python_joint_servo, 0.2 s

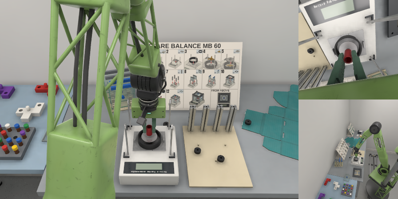R joints -18 21 137 0 22 -16, 546 159 113, 1 0 -100, -56 83 0, 21. Torso joints 577. Base. Camera 7 -235 814, 62 45 -64, 58 -82 -1
arm.servo_j([-0.316, 0.372, 2.384, -0.005, 0.380, -0.278])
arm.gripper.move(0.021)
torso.move(0.577)
base.move(0.000, 0.000, 0.000)

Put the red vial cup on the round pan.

arm.servo_j([-0.316, 0.376, 2.387, -0.005, 0.373, -0.278])
arm.gripper.move(0.012)
